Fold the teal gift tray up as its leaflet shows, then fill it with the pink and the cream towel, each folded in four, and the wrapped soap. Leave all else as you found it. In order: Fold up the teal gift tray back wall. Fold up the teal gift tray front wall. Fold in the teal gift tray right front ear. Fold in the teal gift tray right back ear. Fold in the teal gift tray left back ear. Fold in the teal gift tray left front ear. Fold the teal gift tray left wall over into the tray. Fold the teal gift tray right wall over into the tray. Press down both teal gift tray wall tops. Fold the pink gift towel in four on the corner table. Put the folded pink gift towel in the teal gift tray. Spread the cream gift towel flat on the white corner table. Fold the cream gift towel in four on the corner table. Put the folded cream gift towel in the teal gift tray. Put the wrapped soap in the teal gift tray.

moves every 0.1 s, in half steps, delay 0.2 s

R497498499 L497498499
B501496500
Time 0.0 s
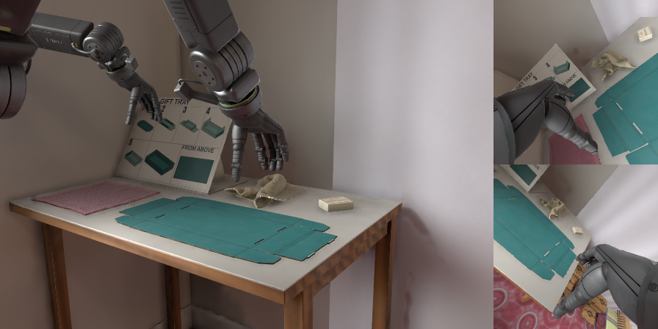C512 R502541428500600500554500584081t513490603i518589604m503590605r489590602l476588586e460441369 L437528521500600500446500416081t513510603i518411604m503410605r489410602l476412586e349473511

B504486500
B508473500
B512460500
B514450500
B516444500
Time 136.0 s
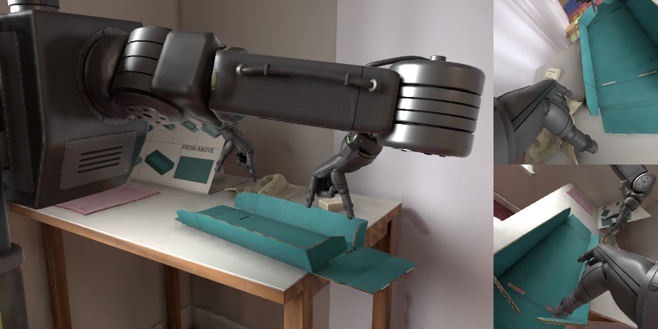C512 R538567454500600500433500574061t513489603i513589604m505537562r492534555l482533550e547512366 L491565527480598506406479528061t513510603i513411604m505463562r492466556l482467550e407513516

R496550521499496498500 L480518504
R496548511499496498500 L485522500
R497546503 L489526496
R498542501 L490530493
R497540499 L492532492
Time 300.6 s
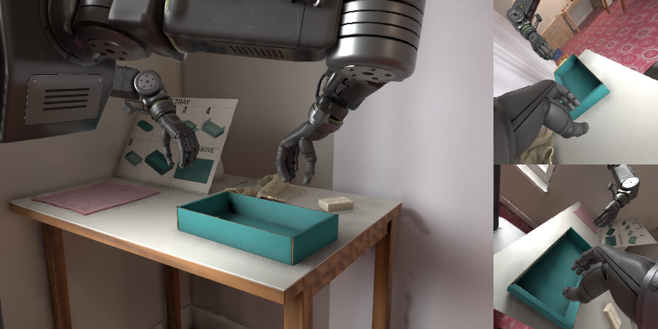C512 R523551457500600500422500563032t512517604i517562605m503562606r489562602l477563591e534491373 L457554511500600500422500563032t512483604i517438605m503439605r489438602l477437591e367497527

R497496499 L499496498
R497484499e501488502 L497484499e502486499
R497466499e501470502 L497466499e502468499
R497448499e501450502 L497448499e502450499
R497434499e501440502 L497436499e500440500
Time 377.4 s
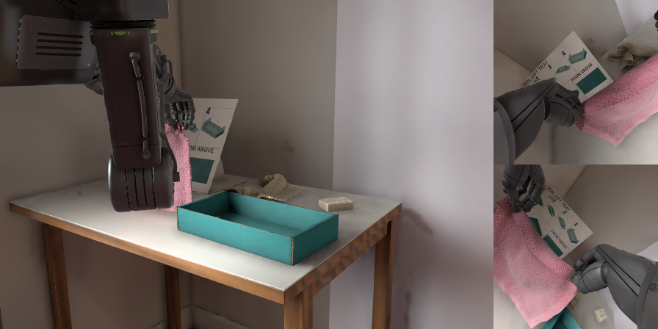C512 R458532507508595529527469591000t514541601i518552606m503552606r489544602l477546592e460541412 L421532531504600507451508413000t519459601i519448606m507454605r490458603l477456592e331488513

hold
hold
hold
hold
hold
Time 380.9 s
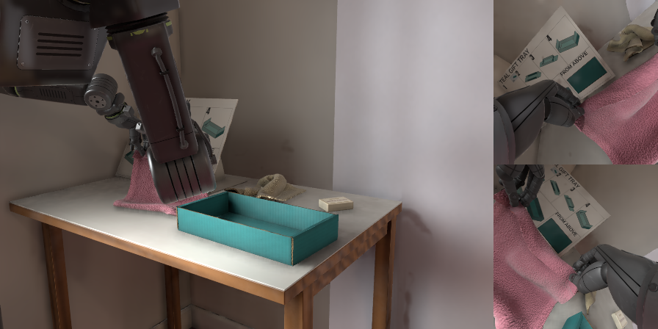C512 R465557522508596526530473592000t514540601i518552606m503552606r489544602l477546592e474538418 L427554546504600507451508413000t519459601i519448606m507454605r490458603l477456592e339498513

R512532521484514507500e498482545 L515544524499504503500
R508536514483514505500e507482541 L508546514
R505540507485512505500e508486529 L503548503499502503500
R498544496i499472486e501494513 L496546491
R494542485t506533475 L490540483
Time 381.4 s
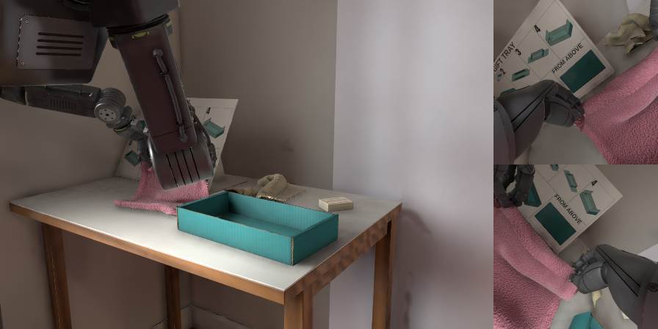C512 R467564527505599514540485591000t514540601i518552606m503552606r489544602l477546592e473535426 L430563552503600505448506415000t519459601i519448606m507454605r490458603l477456592e345501514

R487532475 L485528476
R485522472 L486518473
R486512473m501484492 L487510475
R489506481 L490506483
hold
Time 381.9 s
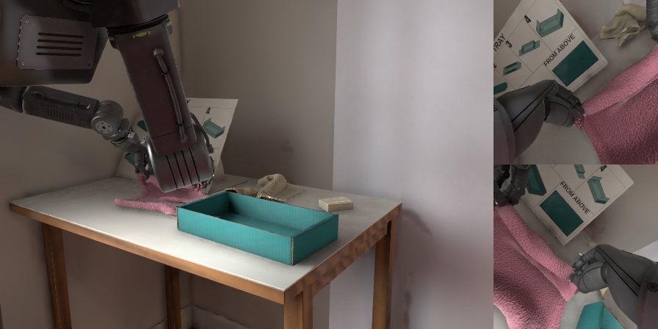C512 R466571524504599509543490590000t514540601i517552606m503552606r489544602l477546592e472535425 L428571549502600505448505415000t519459601i519448606m507454605r490458603l477456592e344504512

R497502493 L497500493t502467473
L500498496
hold
L501498497
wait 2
R503494501 L503494501
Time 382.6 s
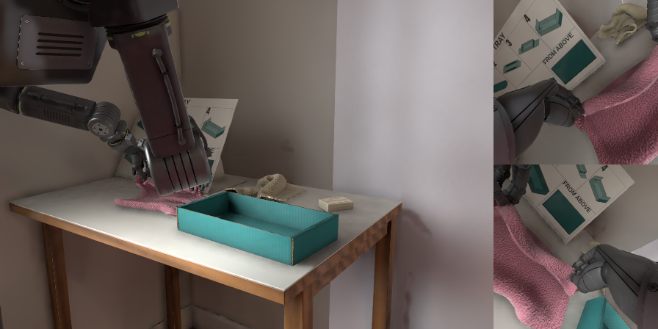C512 R464572522504599509543490590000t515540601i518552606m505552606r489544602l477546592e472536423 L427572547502600505448505415000t519459601i519448606m507454605r490458603l477456592e343505511

R504490505 L504490505
R509482509 L509482511
R514476516 L514476516
R516470521 L516470521
R519468524 L519466524
R519466524 L519464524
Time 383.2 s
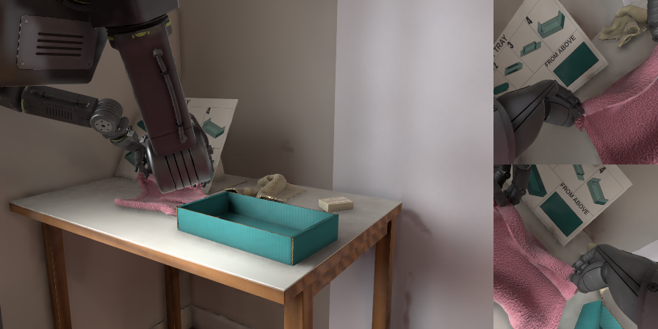C512 R466570524504599509543490590000t515540601i518552606m505552606r489544602l477546592e472535425 L429569549502600505448505415000t519459601i519448606m507454605r490458603l477456592e344504512

R519466524e523480531 L520464526
R520464526e533474536 L520462526
R520466526e533474536 L520464526
R520466526e524476533 L520464526
R520466526e514478531 L520464526
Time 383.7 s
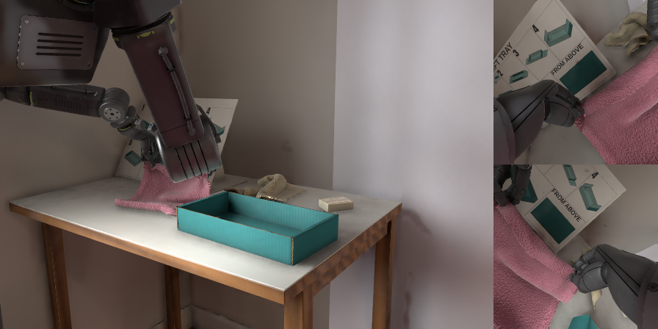C512 R469563530504599509543490590000t515540601i518552606m505552606r489544602l477546592e475532430 L432563555502600505448505415000t519459601i519448606m507454605r490458603l477456592e347502515

R520466526e508478529 L519464524
R519470524e508480527 L517466523
R517478519 L514472518
R512482512 L512480512
hold
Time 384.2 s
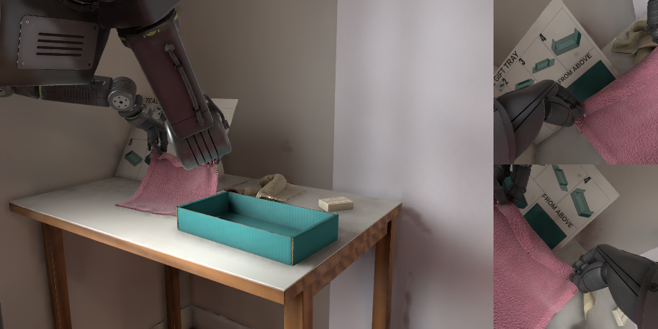C512 R474557535504599509543490590000t515540601i518552606m505552606r489544602l477546592e479528436 L436556560502600505448505415000t519459601i519448606m507454605r490458603l477456592e350500517

hold
hold
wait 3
R500500500 L502500499
R501504502e510492507 L503502501e506496504
R502510504e515488509 L502508504
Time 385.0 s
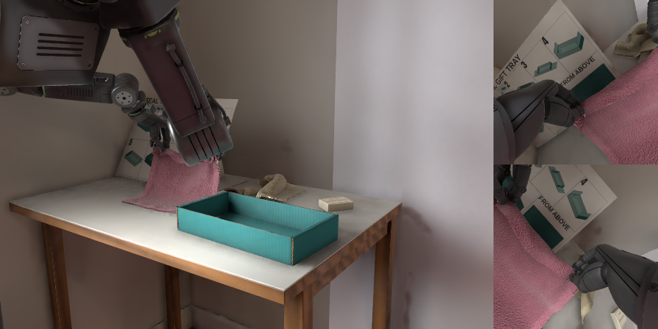C512 R475556537504599509543490590000t515540601i518552606m505552606r489544602l477546592e479526438 L437554561502600505448505415000t519459601i519448606m507454605r490458603l477456592e352499518

R502516504e517488508 L503514507
R504524505 L502522510
R502528505 L502530510
R502534504 L501536508
R498538501 L500538504
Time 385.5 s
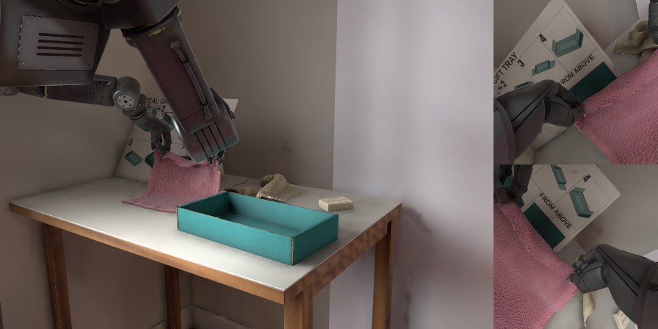C512 R475558538504599509543490590000t515540601i518552606m505552606r489544602l477546592e481525439 L438557563502600505448505415000t519459601i519448606m507454605r490458603l477456592e353499518

R499540498 L498540501
R498538495 L497540497
R493532490 L494534492
R488524483 L489526485
R482518473 L482520475
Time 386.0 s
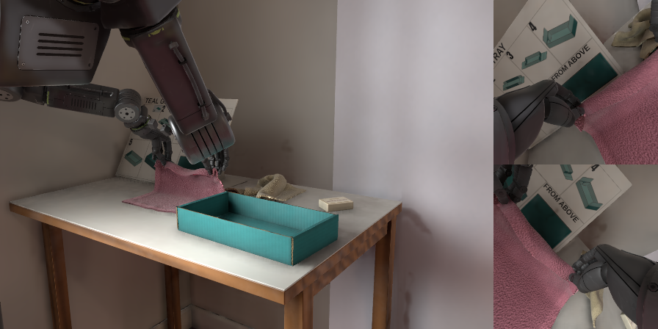C512 R475567539504599509543490590000t515540601i518552606m505552606r489544602l477546592e480526439 L438565564502600504448505415000t519459601i519448606m507454605r490458603l477456592e355502517

R478514466 L478516466
R479512461502504499500 L477514462503502497500
R479514463505506498500 L477516462507504495500
R479514463507508497500 L479516463508504494500
R478516466509510496500 L479518463510504493500
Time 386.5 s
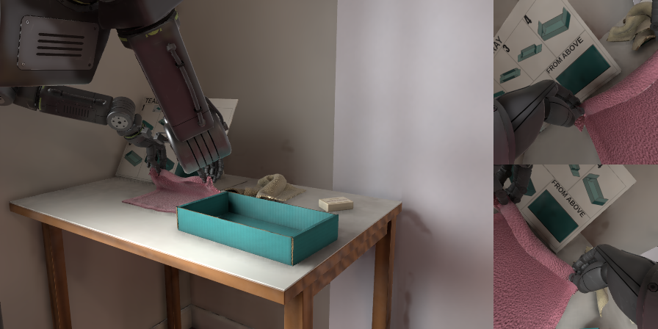C512 R471570534505599509543490590000t515540601i518552606m505552606r489544602l477546592e479529435 L434569560503600505448506415000t519459601i519448606m507454605r490458603l477456592e352504515

R480518465507510497500 L480520465508504494500
R481520467505508498500 L481522467507504495500
R483522471504504498500 L483524471
R484524474 L483526472e489506490
R488522477 L488524477
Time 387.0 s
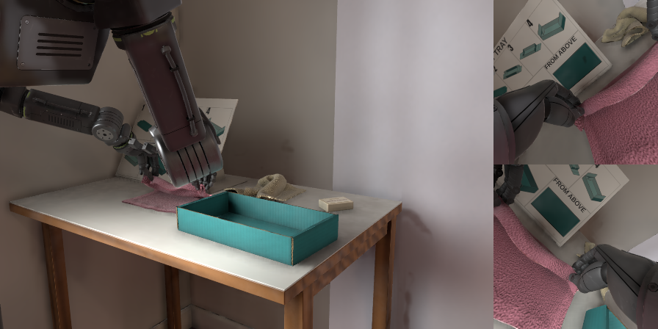C512 R467574528508599514548484586000t515541601i518552606m506552606r489544602l477546592e476533428 L430573553507599511446513417000t519459601i519448607m507454605r490458603l477456592e345507511

R491520480 L489522481
R494514485 L494516485
R495510489 L495510489
hold
hold
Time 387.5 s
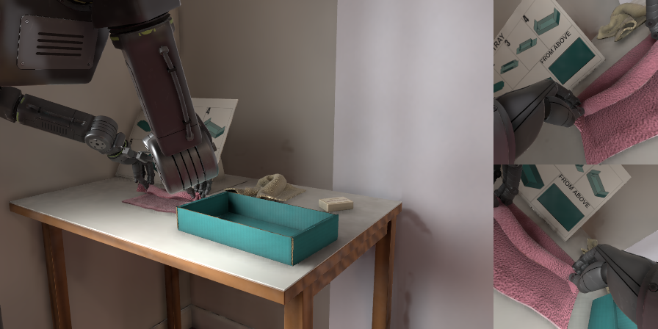C512 R465578524508599515549483586000t515541601i518552606m506552606r489544602l477546592e474535424 L428578549508599511445514417000t519459601i519448607m507454605r490458603l477456592e343508509

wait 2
R500502496 L498500495
R500504496e505500502 L497502493
R499506494e506500499 L495506489
R499506492 L494508487
R499508492 L494508485
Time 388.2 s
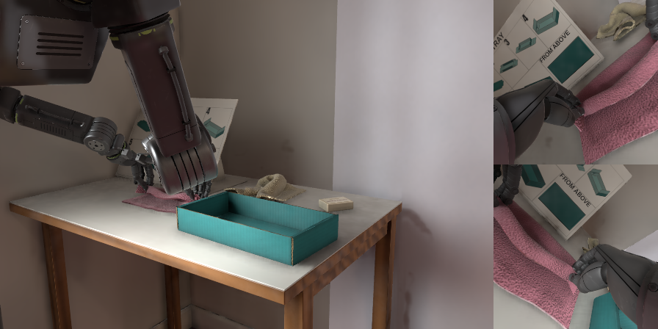C512 R464579523508599515549483586000t515541601i518552606m506552606r489544602l477546592e474536424 L427579549508599511445514417000t519459601i519448607m507454605r490458603l477456592e343508508

R498508490 L494508485
R499508492 L494508487
R499506492t505532475i498472486 L495506489t501467475i497528486
Rt503525484i498477490m498487494r500501500l500501500 L497504488t499475484i497524489m497510495r500498500l500499500
R497500493t500505497i499489496m498493497r500505500l500505500 L498500490t496494497i498513495m497504498r500495500l500495500
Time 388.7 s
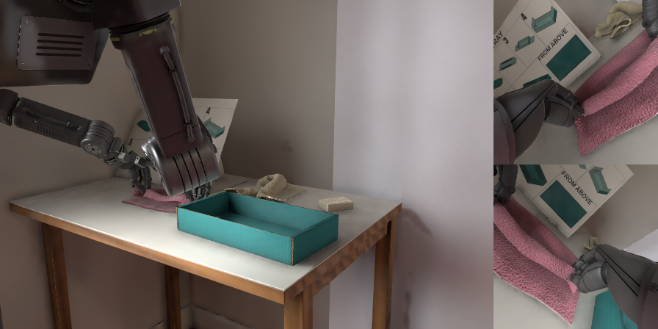C512 R464581522508599515548483586000t515541601i518552606m506552606r489544602l477546592e474536423 L426581546508599511445514417000t519459601i519448607m507454605r490458603l477456592e342509507

R497498493t498489503i498497499m499498499r500507500l499506500 L497496493t494511503i499503499m498496500r500492500l500493500
R497496493t497487503i497498499m500499499l500505500 L497496493t494512503i500504498m500496500r500494500
R497496493t498484503i498501499m500502499r500505500l500505500 L497494493t493518503i500500498m500491501r500493500l500493500
R497496493t499489502m500502500 L497496493i500501499m500495501r500497500l500497500
R497496493t500493501i500505500m500505500r500505500l500505500 L497496493t499509500i500495500m500494500r500494500l500494500
